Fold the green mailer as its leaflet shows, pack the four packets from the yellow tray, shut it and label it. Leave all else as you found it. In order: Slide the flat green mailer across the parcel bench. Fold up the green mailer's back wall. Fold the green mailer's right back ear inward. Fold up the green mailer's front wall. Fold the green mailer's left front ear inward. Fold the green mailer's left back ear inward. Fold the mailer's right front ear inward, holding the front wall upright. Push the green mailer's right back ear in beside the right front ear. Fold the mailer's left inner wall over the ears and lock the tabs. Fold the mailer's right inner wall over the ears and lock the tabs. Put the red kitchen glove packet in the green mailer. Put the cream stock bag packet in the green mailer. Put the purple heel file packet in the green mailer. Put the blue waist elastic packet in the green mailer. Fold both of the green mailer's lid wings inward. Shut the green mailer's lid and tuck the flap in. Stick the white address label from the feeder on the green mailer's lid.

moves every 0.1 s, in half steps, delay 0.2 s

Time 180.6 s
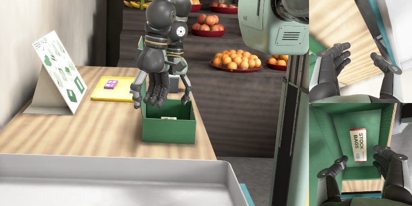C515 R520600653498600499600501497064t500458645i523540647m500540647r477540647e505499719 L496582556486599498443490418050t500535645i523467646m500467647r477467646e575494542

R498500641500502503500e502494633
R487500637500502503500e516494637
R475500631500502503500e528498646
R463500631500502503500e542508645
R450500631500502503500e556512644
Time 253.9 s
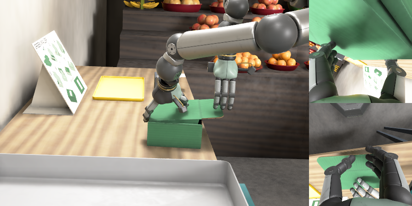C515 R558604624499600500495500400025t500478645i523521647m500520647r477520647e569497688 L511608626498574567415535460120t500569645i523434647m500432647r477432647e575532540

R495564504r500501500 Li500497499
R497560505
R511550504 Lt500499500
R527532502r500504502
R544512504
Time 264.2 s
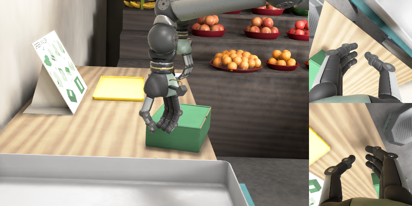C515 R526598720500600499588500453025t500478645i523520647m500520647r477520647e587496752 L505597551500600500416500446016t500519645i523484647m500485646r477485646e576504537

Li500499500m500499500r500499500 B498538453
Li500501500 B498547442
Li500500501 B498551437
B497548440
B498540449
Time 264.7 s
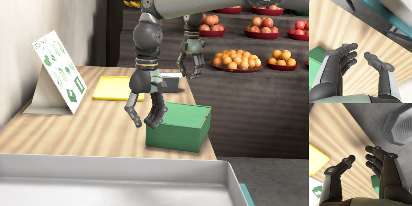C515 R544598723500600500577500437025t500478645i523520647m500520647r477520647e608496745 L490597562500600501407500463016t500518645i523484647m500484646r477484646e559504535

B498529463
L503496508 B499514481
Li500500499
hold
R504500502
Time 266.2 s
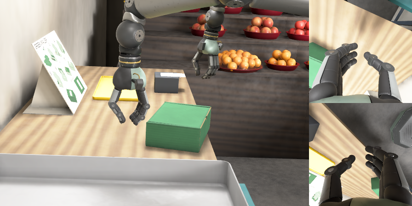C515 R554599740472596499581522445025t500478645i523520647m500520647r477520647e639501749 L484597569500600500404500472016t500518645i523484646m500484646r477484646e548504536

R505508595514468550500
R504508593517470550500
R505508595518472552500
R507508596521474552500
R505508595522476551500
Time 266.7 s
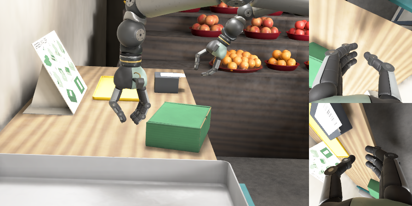C515 R554601764437577498574560471025t500478645i523520647m500520647r477520647e669515756 L484597569500600500404500472016t500518645i523484646m500484646r477484646e548504536

R503512594525478552500
R495518588525482549500
R468536560520486535500e428558495
R445550527512492521500e407568489
R457538503e436552489
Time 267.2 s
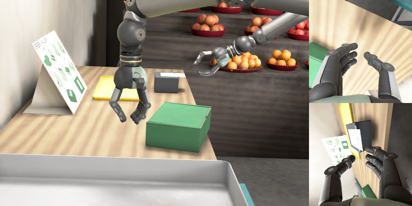C515 R552605788411546497546589499025t500478645i523520647m500520647r477520647e668525755 L485597569499600500404500472016t500518645i523484646m500484646r477484646e548504536

R484514495e472520494
Re489506499
R502494496501500502500
hold
R493502498
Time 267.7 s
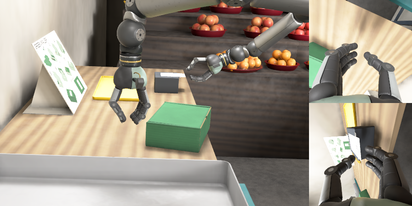C515 R547610789409542497542591502025t500478645i523520647m500520647r477520647e660531754 L485597569499600500404500472016t500518645i523484646m500484646r477484646e548504536

R469516496
R447528493500502500500
R445522495
R456506496
R478498497
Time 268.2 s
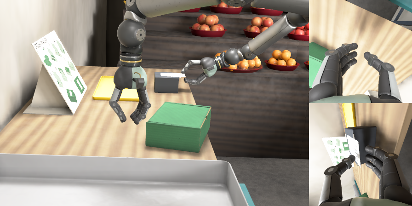C515 R536615789409542497542591501025t500478645i523520647m500520647r477520647e651537751 L484597569500600500404500472016t500518645i523484646m500484646r477484646e548504536

hold
R503496498
hold
hold
hold
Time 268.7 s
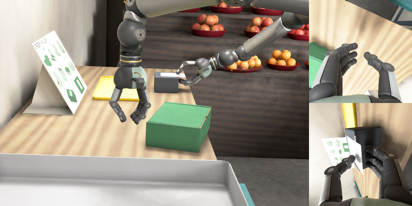C515 R534615789409542498542591501025t500478645i523520647m500520647r477520647e648538751 L484597569500600500404500472016t500518645i523484646m500484646r477484646e548504536

R500496497
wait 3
Rt500504500i500496500m500496500r500495500
Rt500505500i500494500m500494500r500494500
Rt500505500r500494500
Rt500505500i500494500m500494500r500493500
Rt500501500i500494500m500494500r500494500
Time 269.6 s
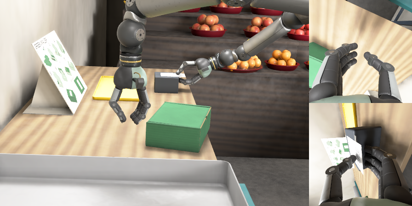C515 R534615789409542498542591501016t500481645i523516647m500516647r477515647e648538751 L484597569500600500404500472016t500518645i523484646m500484646r477484646e548504536

Ri500494500m500494500r500493500
Ri500494500m500494500r500493499
Ri500494500m500494500r500493499
Rt500503499i500498499m500499499r500496498
Rt500507498i500497498m500498498r500496498
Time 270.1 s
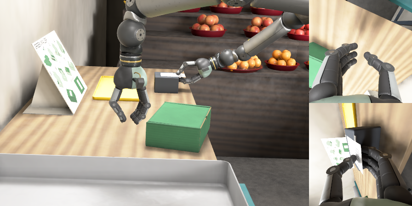C515 R535615789409542498542591501009t500481646i523509648m500508648r477508648e648538751 L484597569500600500404500472016t500518645i523484646m500484646r477484646e548504536

Rt500508497m500498498
Rr500496498
hold
Rt500506498
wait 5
Rt500505499i500499499m500501500r500498499
Rt500501500i500504500m500506501r500503500
Rt500496500i500510500m500512501r500510500
Rt500495500i500511500m500512501r500511500
Rt500494500i500508500r500510500
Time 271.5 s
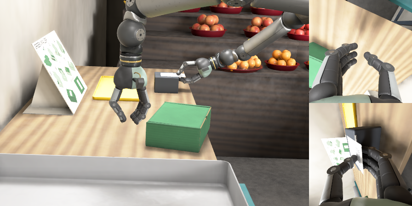C515 R534615789409542498542591501008t500484645i523510646m500509646r477509647e648538751 L484597569500600500404500472016t500518645i523484646m500484646r477484646e548504536

Rr500505500
Rt500498500m500502500
hold
hold
Rt500501500
hold
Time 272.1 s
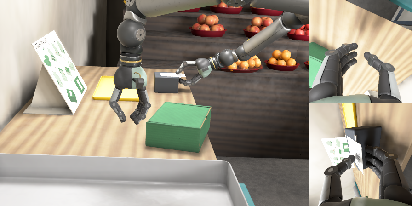C515 R534615789409542498542591501024t500478645i523520646m500520647r477520647e648538751 L484597569500600500404500472016t500518645i523484646m500484646r477484646e548504536

hold
R508492501
R516490505
R521488507
R521488507
hold
R506496501
hold
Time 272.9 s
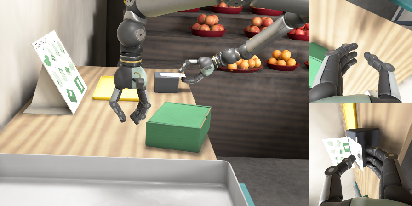C515 R538613790409542498542591501024t500479645i523520646m500520647r477520647e652536752 L484597569500600500404500472016t500518645i523484646m500484646r477484646e548504536

hold
Rt500502500i500499500m500498500r500498500
Rt500505500i500496500m500495500r500495500
Rm500495500r500495500
Rt500505500i500496500m500495500r500495500
Rt500505500i500496500m500495500r500495500
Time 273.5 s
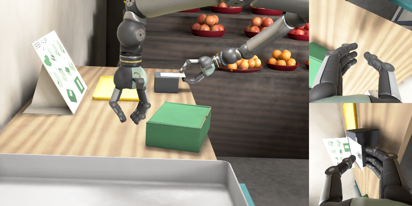C515 R538613790409542498542591501018t500481645i523518646m500517647r477517647e652536752 L484597569500600500404500472016t500518645i523484646m500484646r477484646e548504536

Rt500505500i500496500m500495500r500495500
Rt500505500i500496500m500495500r500495500
Rt500505500i500495500m500494500r500495500
Rt500505500i500495500m500494500r500495500
Rt500505500i500495500m500495500r500495500
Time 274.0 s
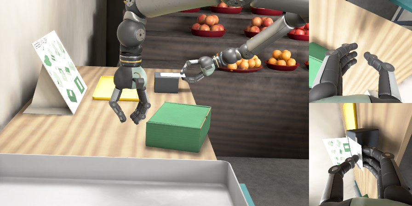C515 R538613790409542498542591501003t500489645i523511646m500509647r477509647e652536752 L484597569500600500404500472016t500518645i523484646m500484646r477484646e548504536

Rt500501500i500495500
Rt500502499i500500499m500498499r500499499
Rt500505498i500500499m500496498r500499499
Rt500508496i500499499m500495497r500497498
Rt500509496i500498499m500494497
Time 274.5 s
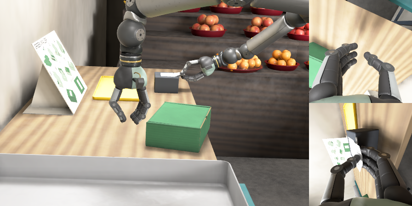C515 R538613790409542498542591501000t500491645i523507646m500507647r477505646e652536752 L484597569500600500404500472016t500518645i523484646m500484646r477484646e548504536

R502494496i500497499r500497499
R503478498t500507497
R505458496m500493497
R510434497m500492497
R520418497
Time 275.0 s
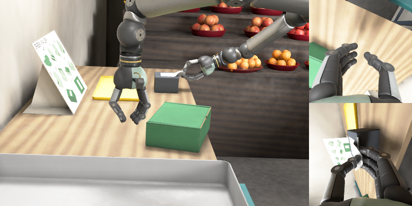C515 R538611790409542498542591501000t500493644i523504645m500507647r477502645e654533753 L484597569500600500404500472016t500518645i523484646m500484646r477484646e548504536

R537414489
R557426473499502498500
R582450449
R595476423500504497500
R581490399500504497500
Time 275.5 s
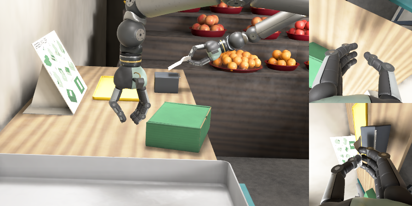C515 R548592786409542499542591500000t500493644i523504645m500507647r477502645e676521755 L484597569500600500404500472016t500518645i523484646m500484646r477484646e548504536

R552492378499504498500
R523496368499504498500
R506496361500504497500
R493496361500504497500
R483494364499504498500
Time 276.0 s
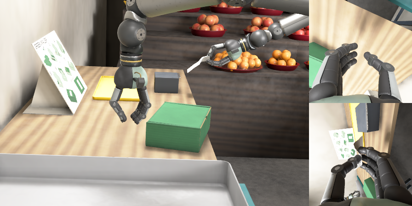C515 R563590757411545503544590498000t500493644i523504645m500507647r477502645e694520752 L485597569500600500404500472016t500518645i523484646m500484646r477484646e548504536

R475494364499504498500
R469494367499504498500e407506517
R465496367499504498500e386508513
R463494369502506499500e367508505
R466496369500506497500e355514494
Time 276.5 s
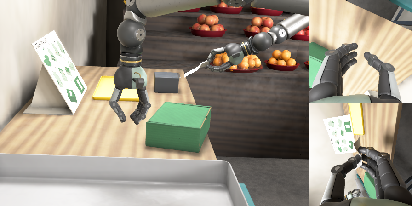C515 R556588721412546507546589495000t500493644i523504645m500507647r477502645e675522755 L484597569500600500404500472016t500518645i523484646m500484646r477484646e548504536

R465494367499506498500e344518479
R463496369500506500500e345520461
R465496370502506499500e353534448
R470496381500506497500e390568444
R475494393500506500500e432612439
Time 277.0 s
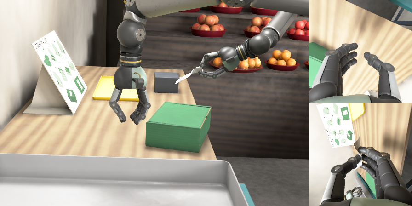C515 R545588686413548511547588493000t500493644i523504645m500507647r477502645e635527748 L484597569500600500404500472016t500518645i523484646m500484646r477484646e548504536

R479494395500506500500e445636423
R481496385499506498500e436622402
R482492372500506500500e423588385
R490496363502506499500e418560376
R495508377502506499500e425528388
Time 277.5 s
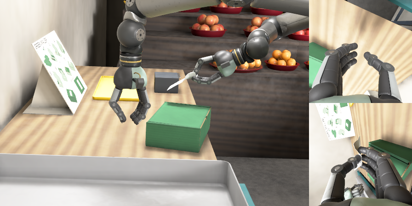C515 R537587651415549517548587490000t500493644i523504645m500507647r477502645e616557725 L484597569499600500404500472016t500518645i523484646m500484646r477484646e548504536

R501538403500504500500
R504548441t500505498m500491496
R504526476
R503506498499500498500
hold
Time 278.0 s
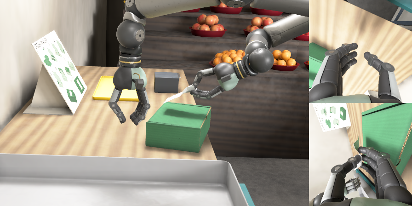C515 R536594629415549520548587489000t500493644i523504645m500507647r477502645e602559705 L484597568500600500404500472016t500518645i523484646m500484646r477484646e548504536

hold
R509510505 L501494553501512502500t500503500i500497500m500497500r500497500
R519522511500502500500 L500490607500522503500t500507500i500493500m500493500r500493500
R515530513 L499488635500526503500t500510500i500490500m500490500r500490500
R507532509 L499488632500526503500t500511500i500489500m500489500r500489500
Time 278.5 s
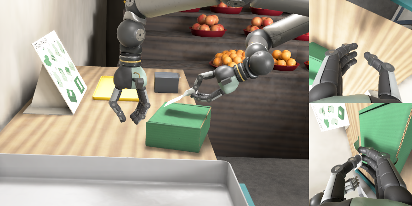C515 R538596629416550520549587489000t500493644i523504645m500507647r477502645e602559706 L484596576499600501403499477018t500519645i523483646m500483646r477483646e547504543

R504534502 L501488631501526504500t500512500i500488500m500488500r500488500
R503530498 L504488626501526504500t500512500i500488500m500488500r500488500
R503518498 L507488626500526503500t500512500i500488500m500488500r500488500
L516488622500524503500t500512500i500489500m500488500r500488500
L537490603500520503500t500513500i500489500m500488500r500489500
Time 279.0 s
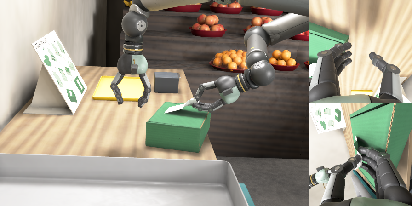C515 R539604631416550521549587488000t500493644i523504645m500507647r477502645e600556705 L484594611497600501400497501051t500535645i523466646m500466647r477466646e547505573

L556492575500518503500t500513500i500488500m500489500r500489500
L568494551500516503500t500513500i500488500m500489500r500489500
L570498537500512503500t500512499i500488500m500489500r500488500
L562520528501510502500t500509499m500492500e497496487
L549538520501508502500m500495500
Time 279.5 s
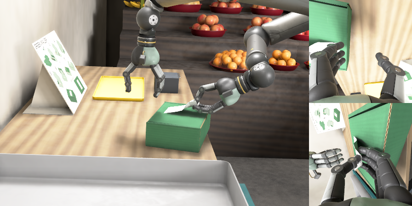C515 R539605631416550521549587488000t500493644i523504645m500507647r477502645e601557705 L496592633495600501402495519086t500552646i523448647m500449647r477449647e549503579

L530530512500504500500t500503500
hold
hold
L503498498
hold
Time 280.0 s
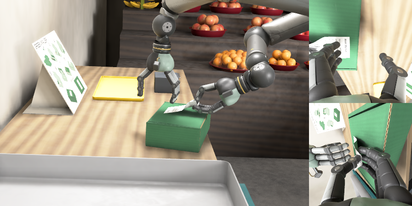C515 R539605631416550521549586488000t500493644i523504645m500507647r477502645e601557705 L504598637494600501403494523099t500559645i523443647m500442647r477443647e548504578

hold
R503498500 L500498497
R504500502 L502498496
L502498496
hold
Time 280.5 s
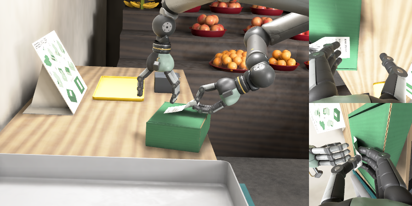C515 R539605631416550521549586488000t500493644i523504645m500507647r477502645e601557705 L504598637494600501403494523100t500560645i523442647m500442647r477443647e548504577

hold
hold
L494510502
L485522504
L484528505
L485528504
